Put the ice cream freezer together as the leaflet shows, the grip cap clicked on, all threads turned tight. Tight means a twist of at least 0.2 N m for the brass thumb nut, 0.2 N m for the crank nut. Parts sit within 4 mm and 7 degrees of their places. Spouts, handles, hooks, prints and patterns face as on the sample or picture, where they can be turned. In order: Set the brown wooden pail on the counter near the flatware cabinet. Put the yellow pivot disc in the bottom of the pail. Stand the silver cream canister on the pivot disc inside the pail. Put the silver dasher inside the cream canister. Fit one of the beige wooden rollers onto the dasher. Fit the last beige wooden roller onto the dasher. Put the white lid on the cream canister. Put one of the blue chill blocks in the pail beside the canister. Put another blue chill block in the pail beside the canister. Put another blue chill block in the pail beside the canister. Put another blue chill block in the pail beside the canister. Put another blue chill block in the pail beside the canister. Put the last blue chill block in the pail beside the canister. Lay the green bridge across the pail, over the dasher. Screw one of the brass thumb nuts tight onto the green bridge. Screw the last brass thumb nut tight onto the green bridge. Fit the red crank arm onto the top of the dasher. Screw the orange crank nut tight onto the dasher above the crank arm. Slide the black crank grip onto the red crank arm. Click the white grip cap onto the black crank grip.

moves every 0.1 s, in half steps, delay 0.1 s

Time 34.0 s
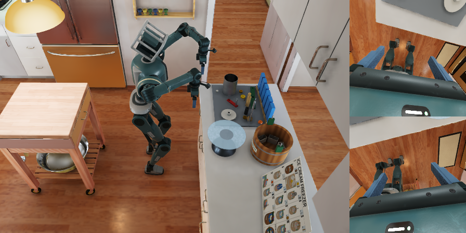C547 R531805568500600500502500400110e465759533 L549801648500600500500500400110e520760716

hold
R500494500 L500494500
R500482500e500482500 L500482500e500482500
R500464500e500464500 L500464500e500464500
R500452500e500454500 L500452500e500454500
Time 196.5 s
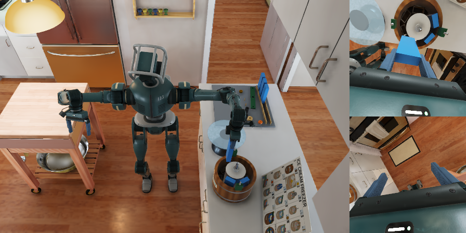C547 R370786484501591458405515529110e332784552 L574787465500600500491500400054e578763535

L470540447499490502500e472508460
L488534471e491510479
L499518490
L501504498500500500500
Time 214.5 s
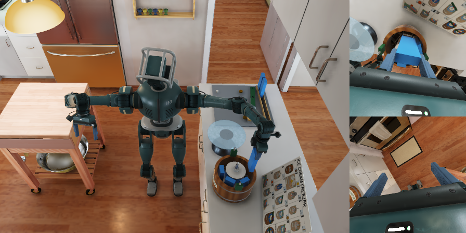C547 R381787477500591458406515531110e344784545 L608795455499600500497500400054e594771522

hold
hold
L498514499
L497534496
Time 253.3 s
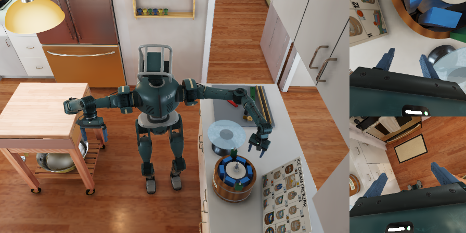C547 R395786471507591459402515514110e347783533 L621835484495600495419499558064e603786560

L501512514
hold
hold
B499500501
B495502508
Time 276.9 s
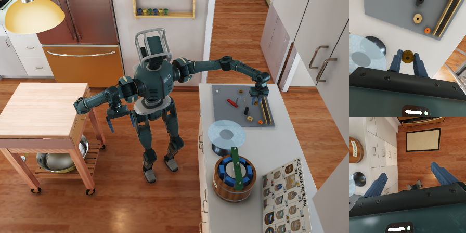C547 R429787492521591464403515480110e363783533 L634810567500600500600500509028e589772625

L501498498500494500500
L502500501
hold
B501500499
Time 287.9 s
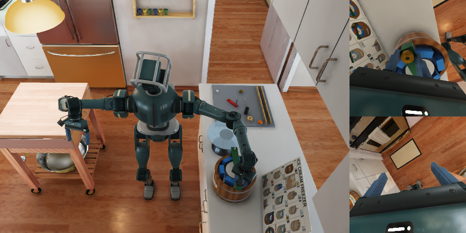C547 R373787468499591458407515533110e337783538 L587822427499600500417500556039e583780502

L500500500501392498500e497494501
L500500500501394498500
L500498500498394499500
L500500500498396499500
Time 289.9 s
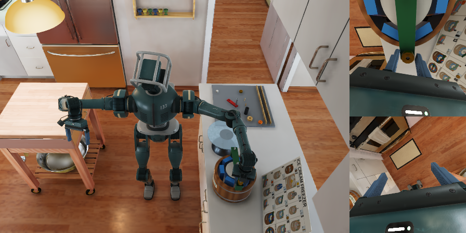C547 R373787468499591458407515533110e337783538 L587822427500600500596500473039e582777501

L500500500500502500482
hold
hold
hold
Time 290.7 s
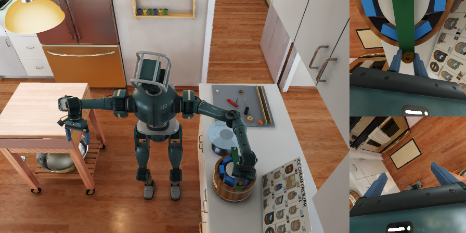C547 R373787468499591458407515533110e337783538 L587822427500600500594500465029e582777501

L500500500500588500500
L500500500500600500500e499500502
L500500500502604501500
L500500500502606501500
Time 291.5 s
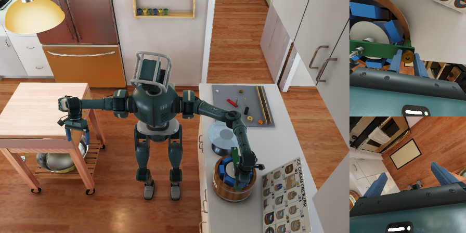C547 R373786468499591458407515533110e337783538 L587822427500600500478500403029e583778502

L500500500502608501500
L500500500500608500500e498498499
L500500500500608500500
L500500500503606499500
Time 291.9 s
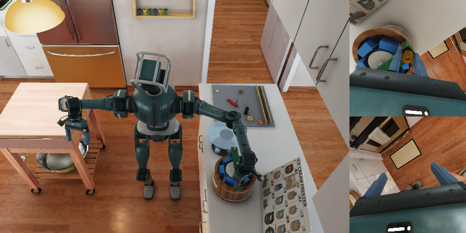C547 R373787468499591458407515533110e337784538 L587822427500600499415499448029e583779502

L500500500502606501500
L500500500500608500500e500500500
L500500500500606500500
L500500500500606500500
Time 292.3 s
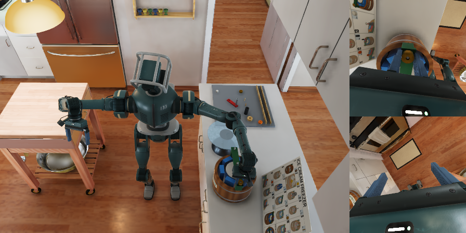C547 R373787468499591458407515533110e337784538 L587822427500600500403500524029e583780501

L500500500500606500500
L500500500500608500500e502498501
L500500500500606500500
L500500500500608500500
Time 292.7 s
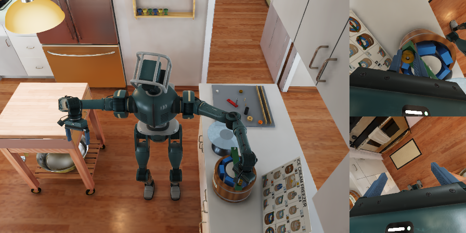C547 R373786468499591458407515533110e337784538 L587822427500600500449500586029e583780501

L500500500502606501500
L500500500502606501500e498498499
L500500500500606500500
L500500500500604500500
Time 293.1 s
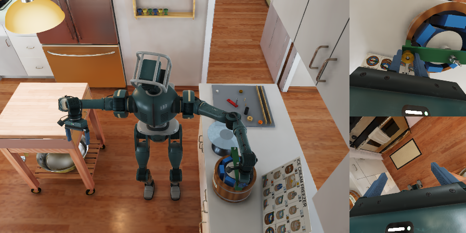C547 R373786468499591458407515533110e337783538 L587822427500600500525501597029e583781501

L500500500500606500500
L500500500500606500500
L500500500502600501500e498496499
L500500500503576499500
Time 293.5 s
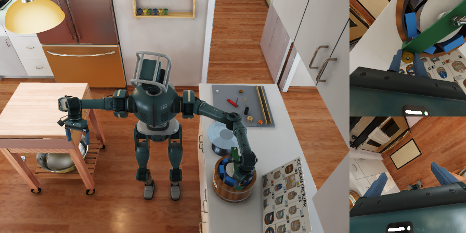C547 R373787468499591458407515533110e337783538 L587822427499600499586501552029e583782501

L500500500501550498500
L500500500500526500500
hold
hold
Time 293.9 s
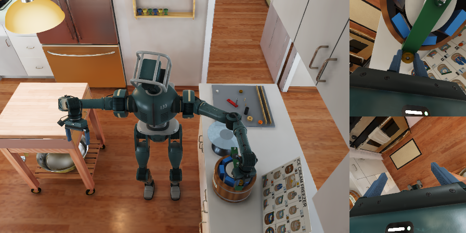C547 R373787468499591458407515533110e337783538 L587822427499600500598501522029e583781501

L500500500500500500511
hold
hold
hold
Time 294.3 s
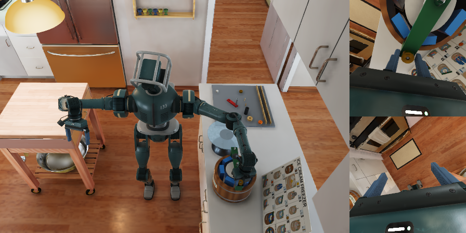C547 R373787468499591458407515533110e337783538 L587822427500600500598500522040e583781501

L500500500500496500500
L500500500500484500500
L500500500500466500500
L500500500500436500500
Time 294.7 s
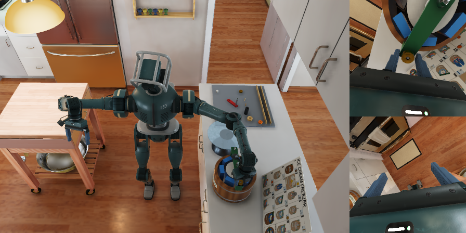C547 R373787468499591458407515533110e337783538 L587822427499600500596501530040e583781501

L500500500500412500500
L500500500501398498500e497494501
L500500500501394498500
L500500500498394499500
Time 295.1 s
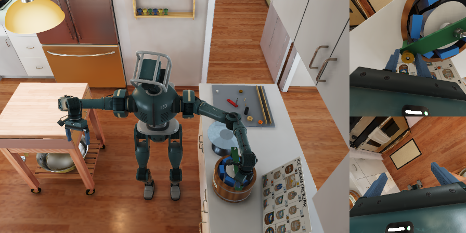C547 R373787468499591458407515533110e337783538 L587822427500600500558500582040e583781501

L500500500498396499500e501496503
L500500500500394500500
L498498499500394500500
L500500500500394500500
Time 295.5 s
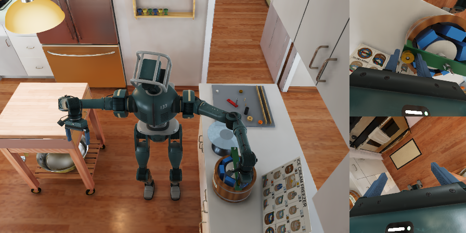C547 R373787468499591458407515533110e337783538 L587822427500600500483500598040e583780501

L502500501500394500500e499494502
L502502501500394500500
L500500500498394499500
L498500499498396499500
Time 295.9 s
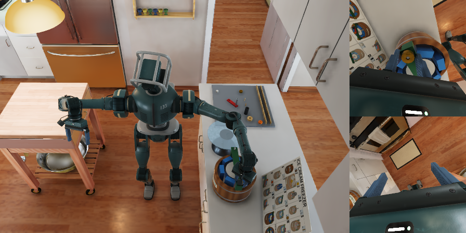C547 R373787468499591458407515533110e337783538 L587822427500600500418500558040e583780501

L500500500500392500500e497494501
L500500500500392500500
L500498500500392500500
L500500500500396500500
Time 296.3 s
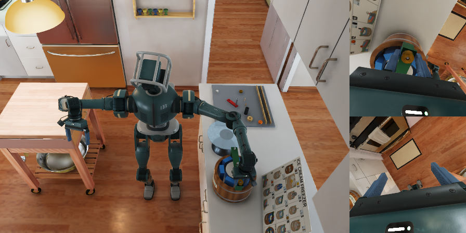C547 R373787468499591458407515533110e337783538 L587822427500600500402500483040e583779501

L500502500500394500500e499494502
L500500500498394499500
L500498500498392499500
L500500500500394500500
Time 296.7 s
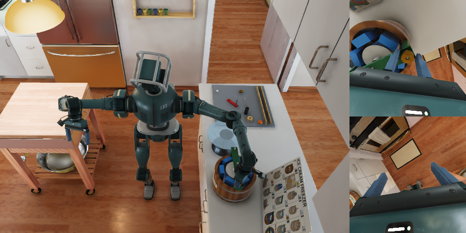C547 R373786468499591458407515533110e337783538 L587822427500600500442500418040e583779501

L500500500500394500500e496494500
L500500500500394500500
L500498500498394499500
L500500500498394499500e499494502
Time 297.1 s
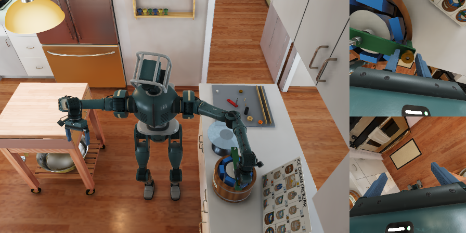C547 R373787468499591458407515533110e337784538 L587822427500600500518500402040e582778501

L500502500500394500500
L500500500500396500500
L500500500500402500500
L500500500500426500500e501494503
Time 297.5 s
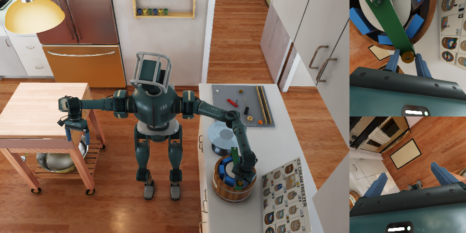C547 R373786468499591458407515533110e337784538 L587822427500600500582500442040e582778501

L500500500500452500500
L500500500498476499500
hold
L500500500500498500500
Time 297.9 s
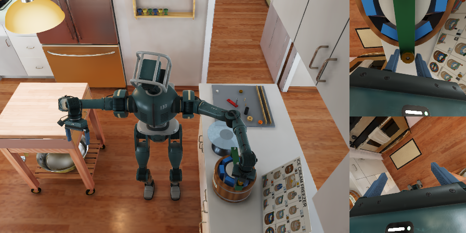C547 R373787468499591458407515533110e337783538 L587822427500600500595500470040e582777502

L500500500500500500482
hold
hold
hold
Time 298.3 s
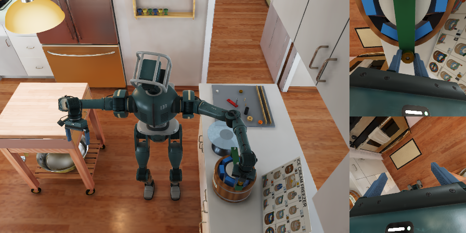C547 R373787468499591458407515533110e337783538 L587822427500600500596500470029e582777502

L500500500500502500500
L500500500500516500500
L500500500500534500490
L500500500502562501500
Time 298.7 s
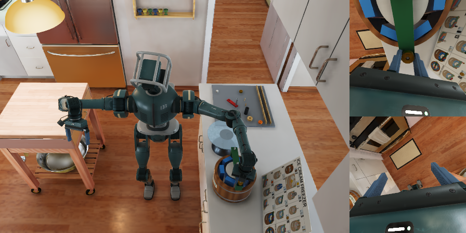C547 R373787468499591458407515533110e337783538 L587822427500600500593500463029e582777502

L500500500502588501500
L500500500502600501500e498498499
L500500500502604501500
L500500500502606501500
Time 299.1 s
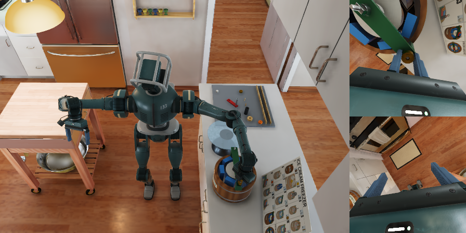C547 R373786468499591458407515533110e337783538 L587822427500600500552500414029e583778502

L500500500502606501500
L500500500502604501500
L500500500502604501500e496498498
L500500500503606499500
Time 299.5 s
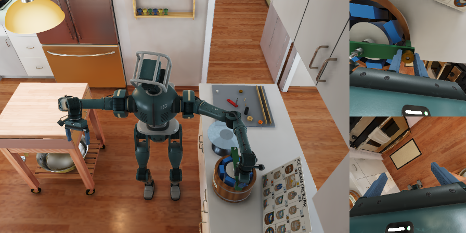C547 R373787468499591458407515533110e337783538 L587822427500600499476499403029e583779502

L500500500503606499500
L500500500503604499500
L500500500503606499500e496500498
L500500500501608498500
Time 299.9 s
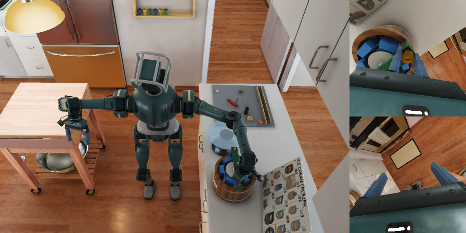C547 R373786468499591458407515533110e337783538 L587822427499600499415499448029e583779502

L500500500501608498500
L500500500501606498500
L500500500501604498500e498498499
L500500500501606498500
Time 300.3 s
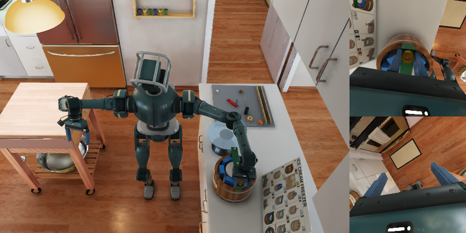C547 R373786468499591458407515533110e337783538 L587822427499600500403500524029e583780501

L500500500501608498500
L500500500500606500500
L500500500500604500500e498498499
L500500500500606500500
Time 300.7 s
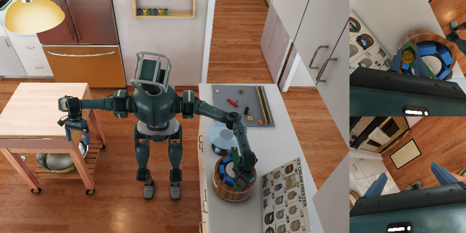C547 R373787468499591458407515533110e337784538 L587822427500600500449500586029e583781501

L500500500500606500500
L500500500502608501500
L500500500502606501500e501498498
L500500500500606500500
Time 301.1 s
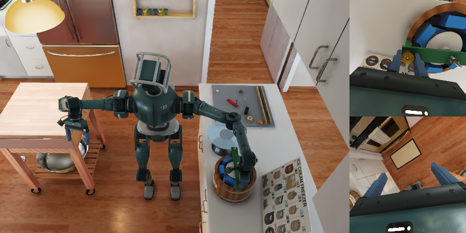C547 R373786468499591458407515533110e337784538 L587822427499600500524501597029e583781501

L500500500501606498500
L500500500501606498500
L500500500500600500500
L500500500500576500500e496496498
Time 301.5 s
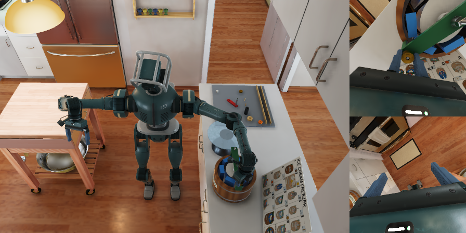C547 R373787468499591458407515533110e337783538 L587822427499600499585501552029e584782501

L500500500501548498500
L500500500501526498500
hold
hold
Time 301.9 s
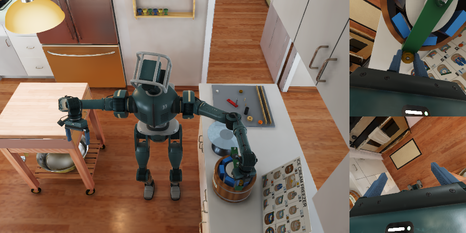C547 R373786468499591458407515533110e337784538 L587822427500600500597501523029e583781501

hold
L500498500500498500510
hold
hold
L500500500501500498500
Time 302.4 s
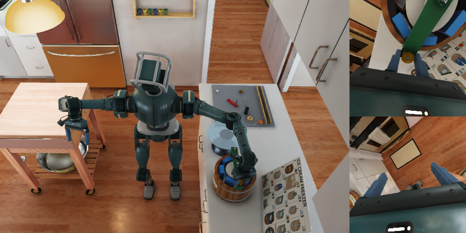C547 R373787468499591458407515533110e337784538 L587822427499600499597501523038e583781501

L500502500501492498500
L500500500500476500500
L500500500500452500500
L502500501500424500500
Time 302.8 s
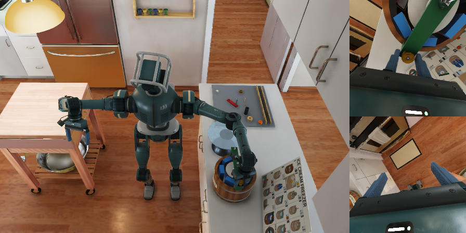C547 R373787468499591458407515533110e337784538 L587822427500600500595500531039e583781501

L500500500500404500500e500496500
L500500500500396500500
L500500500500394500500
L500502500500392500500e499496502
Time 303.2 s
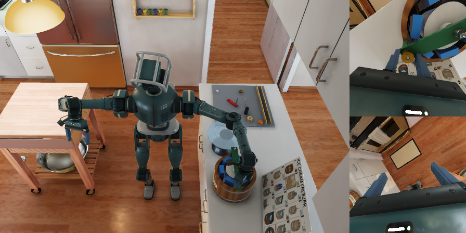C547 R373786468499591458407515533110e337783538 L587822427500600500557500582039e583781501

L500500500498392499500
L500498500498394499500
L500500500500394500500
L500502500500394500500e496496498
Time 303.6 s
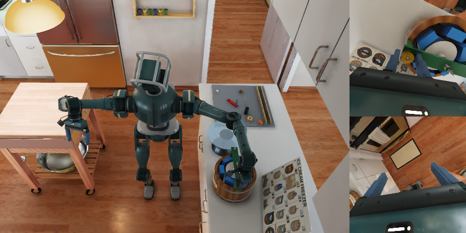C547 R373787468499591458407515533110e337783538 L587822427500600499481501598039e583781501

L500500500500394500500
L500498500500396500500
L500500500500412500500
L500502500500436500500
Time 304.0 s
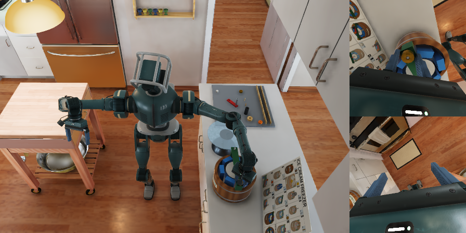C547 R373786468499591458407515533110e337784538 L587822427500600500418500557039e583780501

L500500500500464500500e501492503
L500500500500486500500
hold
L500502500500500500500
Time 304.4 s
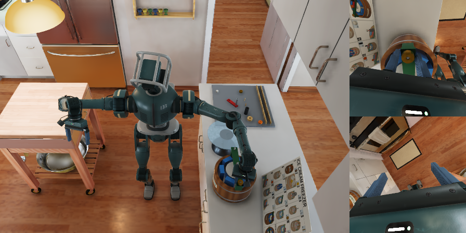C547 R373786468499591458407515533110e337783538 L587822427500600500404500529039e583779501

L500500500500500500483
hold
hold
hold
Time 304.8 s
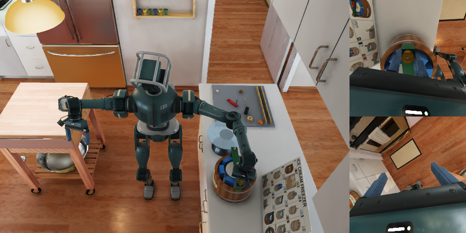C547 R373787468499591458407515533110e337783538 L587822427500600500404500529028e583779501

hold
L500500500500500500493
L500500500500506500504
L500500500500520500500
L500500500500542500500
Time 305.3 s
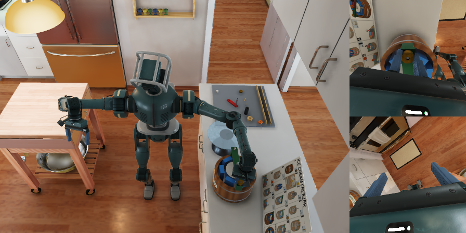C547 R373787468499591458407515533110e337783538 L587822427500600500405500530027e583779501

L500500500500566500500
L500500500500582500500
L500500500500590500500
L500500500500594500500e498498499
